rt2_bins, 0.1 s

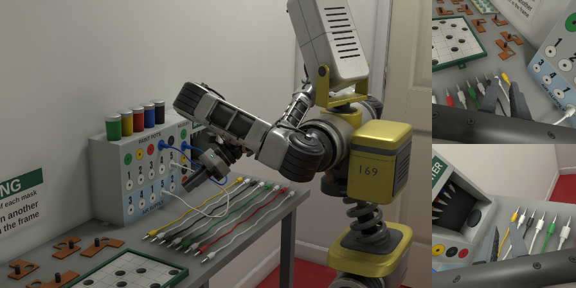R 423 -245 138, 71 -47 -53, -70 -60 -39, 19. L 435 117 149, 51 64 -57, 78 -63 -1, 20. Base. Camera -439 1338 756, 51 -80 -31, -84 -54 0

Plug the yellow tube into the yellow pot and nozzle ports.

0 127 122 123 123 134 116 210 127 134 122 128 128 140 210 128 128 128
